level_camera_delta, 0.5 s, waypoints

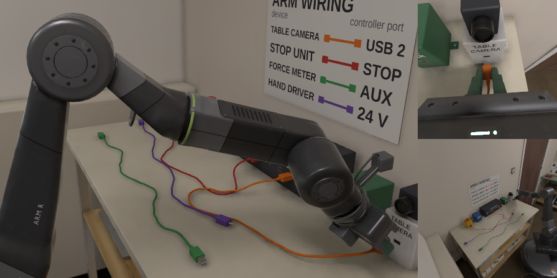R 294 423 628, 60 74 31, 45 0 -89, 17. Base. Camera 473, 0 35 94, 100 0 0

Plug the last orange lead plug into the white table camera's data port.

R511501505500500500483 B500500500
